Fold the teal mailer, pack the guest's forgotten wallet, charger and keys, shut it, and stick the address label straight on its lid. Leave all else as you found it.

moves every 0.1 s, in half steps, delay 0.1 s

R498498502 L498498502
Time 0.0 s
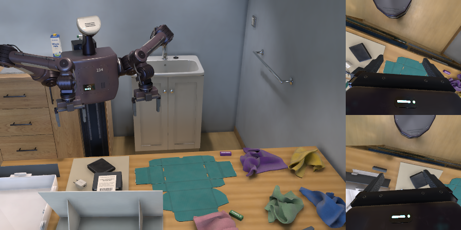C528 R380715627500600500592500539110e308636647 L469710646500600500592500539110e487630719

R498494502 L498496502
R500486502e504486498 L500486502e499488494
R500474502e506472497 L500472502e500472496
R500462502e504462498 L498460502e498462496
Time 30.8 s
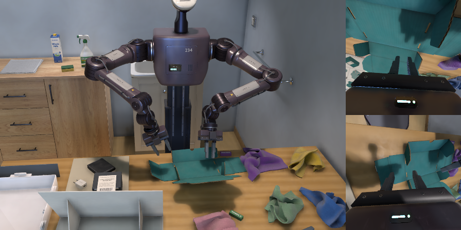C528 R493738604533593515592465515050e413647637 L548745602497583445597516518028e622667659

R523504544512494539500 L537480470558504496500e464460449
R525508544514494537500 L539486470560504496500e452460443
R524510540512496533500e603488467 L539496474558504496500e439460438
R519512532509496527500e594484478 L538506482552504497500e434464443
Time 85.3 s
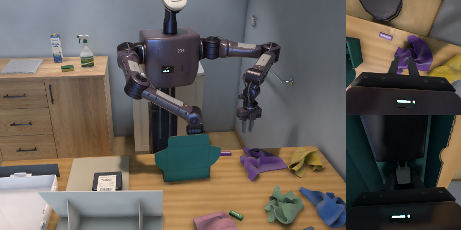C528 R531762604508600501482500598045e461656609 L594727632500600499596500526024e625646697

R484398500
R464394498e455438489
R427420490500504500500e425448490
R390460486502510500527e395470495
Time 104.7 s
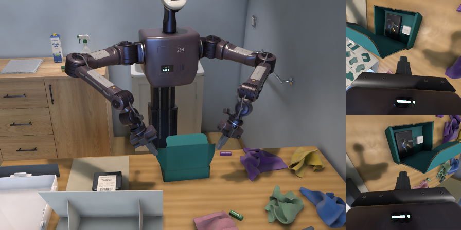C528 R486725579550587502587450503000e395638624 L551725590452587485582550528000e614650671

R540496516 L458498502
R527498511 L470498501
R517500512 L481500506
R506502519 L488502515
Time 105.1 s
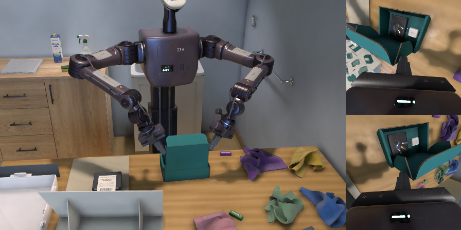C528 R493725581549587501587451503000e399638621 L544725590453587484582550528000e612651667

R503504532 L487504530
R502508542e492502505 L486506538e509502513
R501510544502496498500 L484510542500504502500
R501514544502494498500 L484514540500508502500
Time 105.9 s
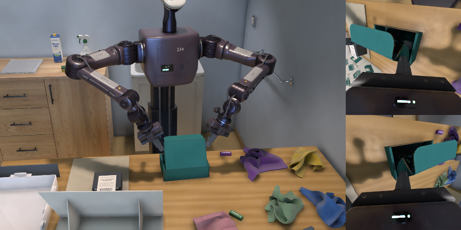C528 R490732597549587507586451513000e395640624 L542732606452587489585550518000e616653674

R502556534502474498500e520514482 L485556532500526502500
R503556526500482498500e522514484 L484556524500518502500e488516485
R504544518500490498500 L486544516500510502500
R503528512 L491528509
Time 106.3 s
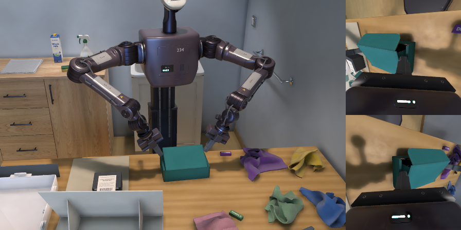C528 R489744603547587515583451526000e398643622 L541744612451587497587549505000e615657673

R495510507 L501508508
R482492500500500498500 L515492506
R463474492500508500500 L537474504500494502500
R456462485500514500500 L546462501500486500500
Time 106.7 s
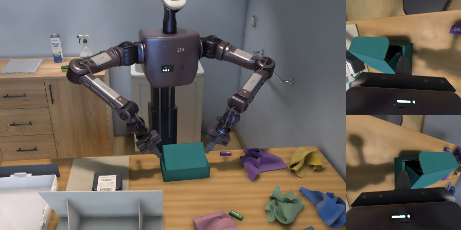C528 R486744603548587515583450526000e397644623 L543744613450587498586550504000e615658674

R471472491500510500500 L530472503500490500500
R490490499 L510490503
hold
L502500498
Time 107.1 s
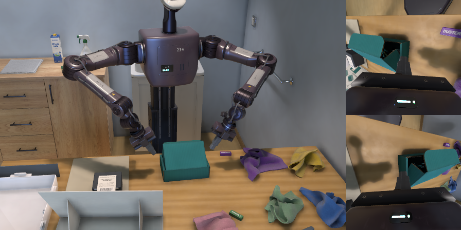C528 R481740601548587512584450521000e391643628 L549740613450586495586550509000e618655679

hold
hold
L499498506
R501496506 L501498506
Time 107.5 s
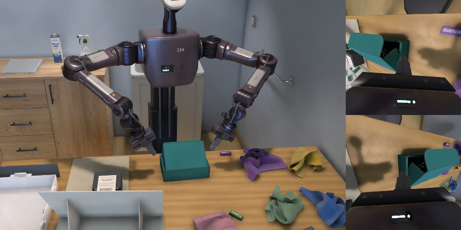C528 R481740601548587512584450521000e391643628 L549740613450586495586550509000e618655679

L500498504
hold
hold
R501482526496502500500 L502484480500498502500
R500462552490502501500 L504470457
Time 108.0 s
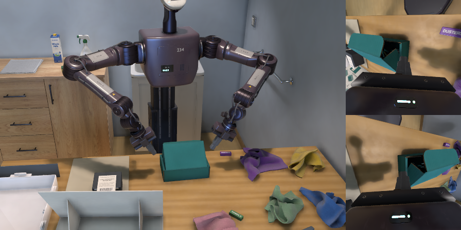C528 R481740601548587512584450521000e391643628 L549740613450586495586550509000e618655679

R499452568488504501500 L500460444498498502500
R506450574488504501500e470492537 L489458439498498504500
R527456566486504501500e493488509 L464468449498498504500e471492451
R554468551486504501500e523490473 L438484466498496504500e469500453
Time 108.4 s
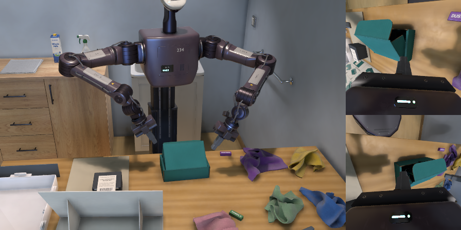C528 R481730615548588504585453523000e383641637 L548732601448585494584553510000e615653672

R576486532488504501500e559488433 L423496478498496504500e470506463
R590500517488504501500e589488412 L418504489500496504500
R596504510486504501500 L419506495498498504500
R591506508488504501500 L423508498498498504500
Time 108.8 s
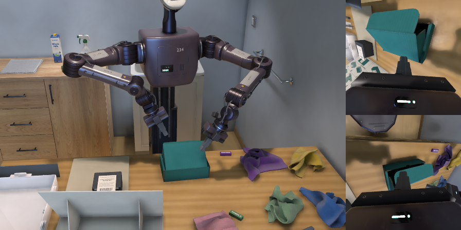C528 R497726622546588493587456525000e394639625 L532730595446584492583555513000e608654663

R573510506490504499500 L438510505498498504500
R553516502492504499500 L455514509498498502500
R528520499494502501500 L473518513
R510524495 L488520517
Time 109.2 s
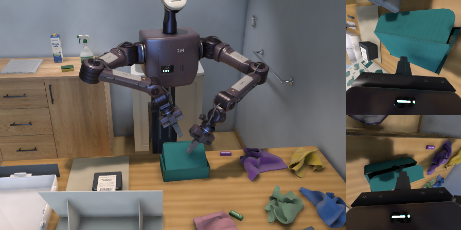C528 R514729623546588484588459525000e415640612 L519733595444582491581557513000e603659659

R501530490e494534501 L497514514
R501532486e490536503 L499508508
R500528484 L499506506
R502520480
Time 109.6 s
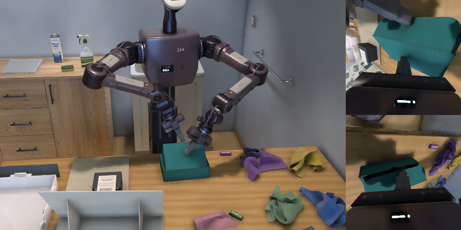C528 R515736620545588484588459526000e416646611 L517736597443582490581557513000e603661660

R502512482 L501504506
R502510484 L501506506
R501514492 L499510508
R498520500 L499514510
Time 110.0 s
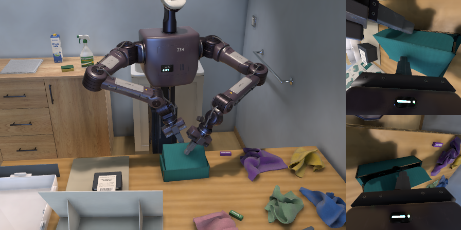C528 R516740617545588484588459526000e416648611 L517737598443582490581558513000e604661660

R499526506 L499516512
R495526511500500500500 L499518512
R476508519504500500500 L499514508
R454486525508500501500e455482515 L499510506
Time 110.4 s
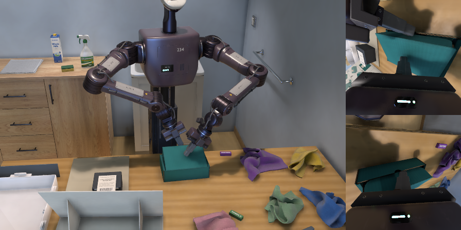C528 R515745618545588484588459526000e417652612 L517740599443582490581557513000e604663661

R431476515512500503500e437472529 L499512506
R419476496516500502500e420472543 L501514506
R419476476516500502500e427472548 L501518506
R428476461516500502500 L500520504
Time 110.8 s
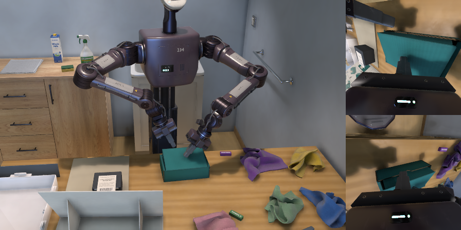C528 R501741620544589492588458522000e402647618 L517743600443582490581558513000e603664661

R440476450516500502500 L500520504
R449476441514500503500 L500518502e491504495
R460480448512500503500 L500514502e493498495
R472484461508500503500 L500510500
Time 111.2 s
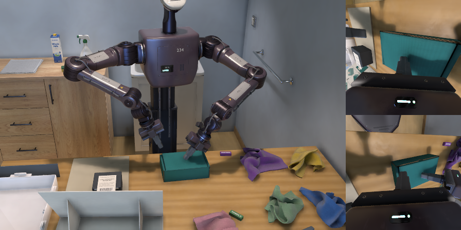C528 R487736609543590503589457517000e392642627 L516747601443582490581557513000e603666661

R484492480504500502500
R495496494
R500498502500500502500
hold
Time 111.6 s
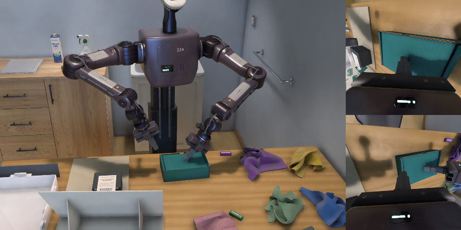C528 R483734603542590507589457515000e391641628 L516748601444582490581557513000e602665661

hold
hold
R500500502
R500502502
R502502500
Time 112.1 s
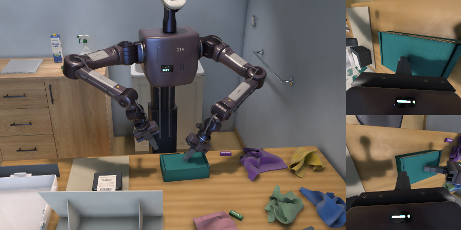C528 R483734603542591507589458515000e391641627 L516748601444582490581557513000e602665661

hold
hold
hold
R473494495498498502500 L506472499500500500536
R442488486499498508500 L515442494500498502500
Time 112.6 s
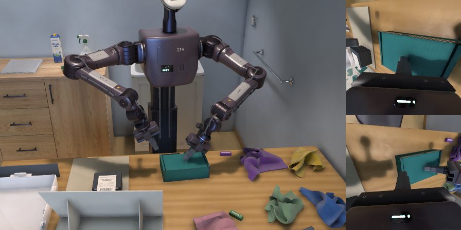C528 R483734603542591507589458515000e392641627 L516748601444582490581557513000e602665661

R417482479496494523500 L544432481495492509500
R405480476492490537500e500474500 L573440470490484515500
R405480474490490541500e509470493 L596456460486476524500
R411480473490492539500e509474493 L606472455483472530500
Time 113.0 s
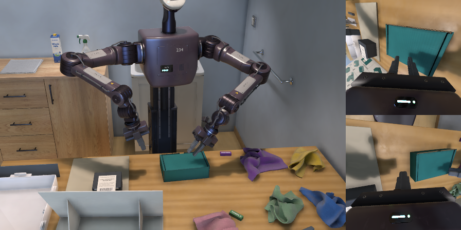C528 R466731598527596505594473520000e388638631 L525735596440578484576562516030e610661667

R423482478493492533500e513478491 L610480452479470532500
R440488486495494525500e513488491 L606478453479468532500
R467492493497498514500 L608478452479468532500
L608478454479468532500
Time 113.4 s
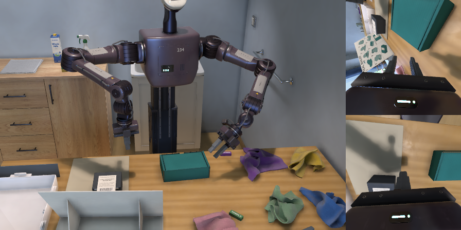C528 R449728593503600500596497526000e389634631 L550730585430558459555581521036e619663684

L608478454481468532500
R500500502 L610476454481468530500
L606478455481470530500e491530509
L598480459481472528500e486532497
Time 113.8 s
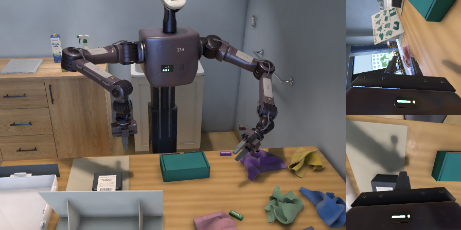C528 R448727592500600500596499526000e389633630 L574725575432533435529594518036e620669693

L579482469484476522500
L558486480490482517500
L529492489493490511500
hold
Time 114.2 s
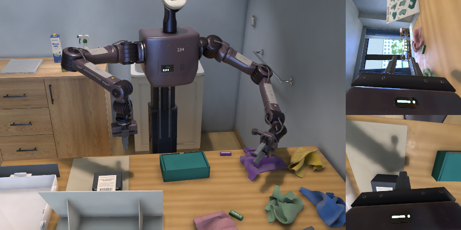C528 R448727592500600500597500526000e389633630 L593721567440514421509599511036e617675693

hold
hold
hold
hold
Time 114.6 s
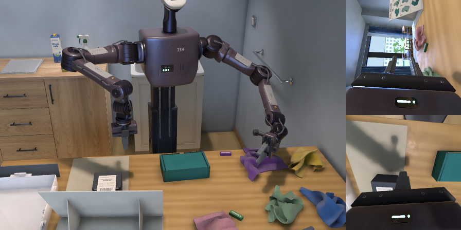C528 R448727592500600500597500526000e389633630 L594721567441512420507599509036e617676693

L498498500
R498498502
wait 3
B500500497
B500500490
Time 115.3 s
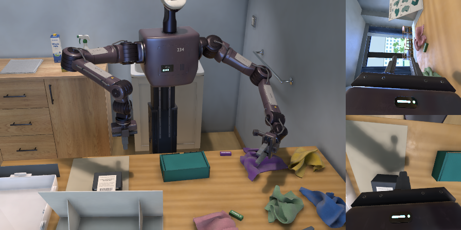C528 R448727592500600500597500526000e389633630 L593721566441512420507599509036e617676693

B500500479
B500500468
B500500458
B500500450
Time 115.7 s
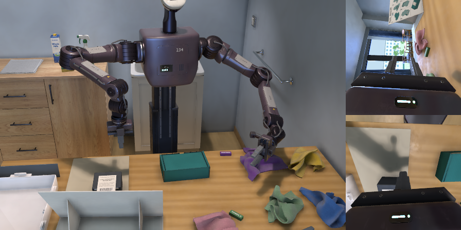C528 R441727595500600500598500520000e384633637 L585721561437512424507599509036e615676685

B500500442
B500500435
B500501429
B500501426
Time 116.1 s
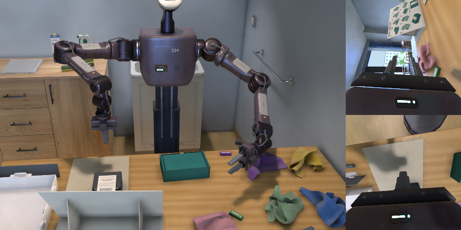C528 R421727606500600500600500503000e373633657 L556721547424512436509599508036e608676664

B500500424
B500500424
B500500425
B501500427
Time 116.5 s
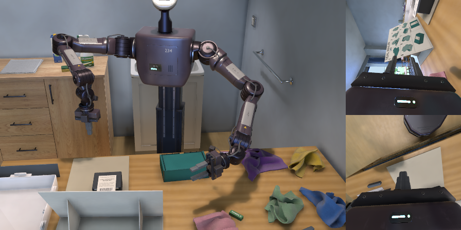C528 R398727626501600500598499479000e363633687 L516721537411512456510599505036e594676639

B501500431
B500500437
L502498502 B500500444
B500501452
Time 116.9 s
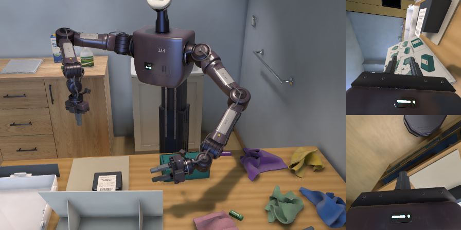C528 R381727648501600500591499459000e360633715 L477721536404512476511599503036e575676618

B500501461
B500500471
B500500482
B500500492
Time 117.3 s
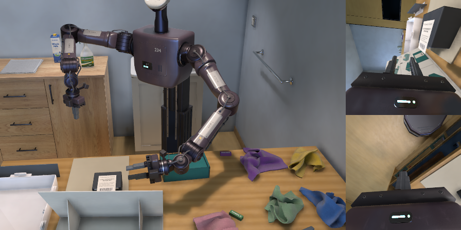C528 R374727663501600500585499448000e362633732 L455721539401512488512599501036e563676609

hold
hold
hold
hold
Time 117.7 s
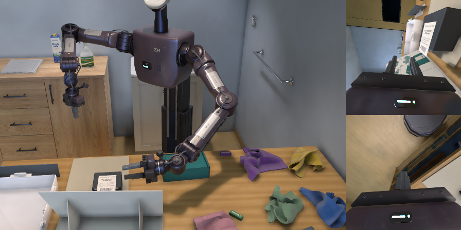C528 R374727664501600500584499446000e362633733 L453721540401512489512599501036e561676608

hold
L513526505
L525556505
L523576504
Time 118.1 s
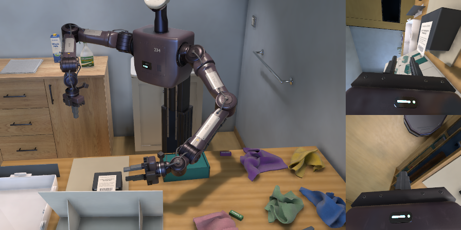C528 R374727665501600500584499447000e362633733 L455726540401512489512599501036e561677608

L510582501
L486560499
L466530500500500498500
L472510501
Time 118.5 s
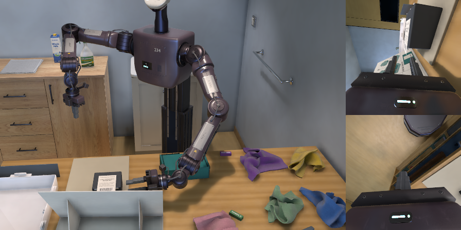C528 R374727664500600500584500447000e362633733 L454740540401512490511599501036e553685609

hold
hold
hold
hold
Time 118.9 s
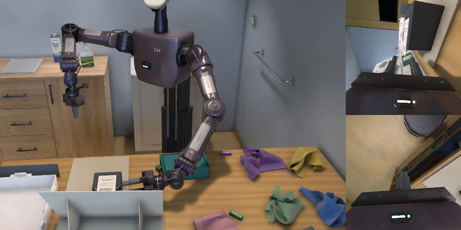C528 R374727665501600500584499447000e362633733 L452741540401512489512599501036e550685609

hold
L500498500
L502498500
hold
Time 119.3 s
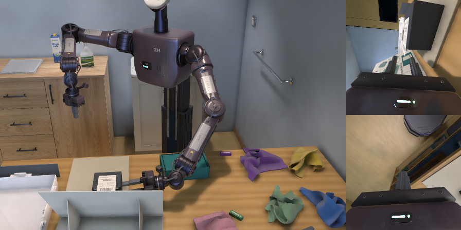C528 R374727664501600500584499446000e362633733 L452741539401513489512599501036e549685609

L502498504
hold
hold
L474502501
L447506498
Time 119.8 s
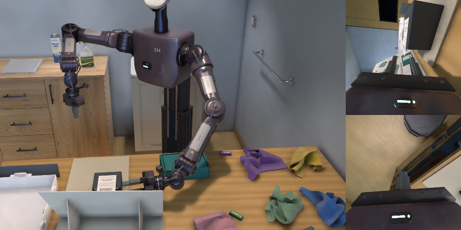C528 R374727664501600500584500447000e362633733 L452741539401512489512599501036e549686609

L441504498
L452504499500500500500
L474500501
L494498503
